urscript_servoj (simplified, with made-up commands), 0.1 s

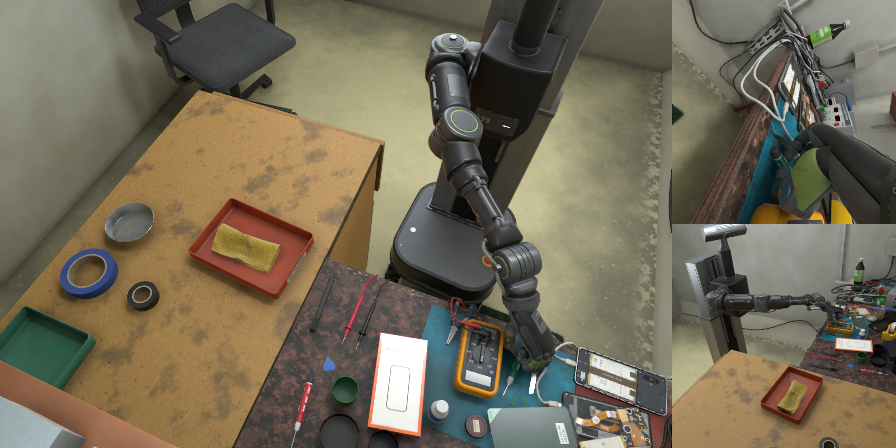R joints 90 -17 76 31 -80 -39 -35, 613 230 4, 43 -11 -89, 26 97 1, 4, tips 18 35 97, 21 62 97, 7 50 70, -12 46 64, -26 44 58. Torso joints 618. Camera 1042 48 924, -49 -26 -83, -46 89 0
servoj([1.5793, -0.2974, 1.3203, 0.5460, -1.4035, -0.6736, -0.6112])
rq_move(242)
set_thumb([0.018, 0.035, 0.097])
set_index([0.021, 0.062, 0.097])
set_middle([0.007, 0.050, 0.070])
set_ring([-0.012, 0.046, 0.064])
set_little([-0.026, 0.044, 0.058])
set_torso([0.618])

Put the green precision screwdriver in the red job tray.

servoj([1.5783, -0.2990, 1.3190, 0.5431, -1.4038, -0.6751, -0.6131])
rq_move(254)
set_thumb([0.019, 0.039, 0.095])
set_index([0.022, 0.059, 0.095])
set_middle([0.007, 0.050, 0.067])
set_ring([-0.012, 0.046, 0.061])
set_little([-0.026, 0.044, 0.056])
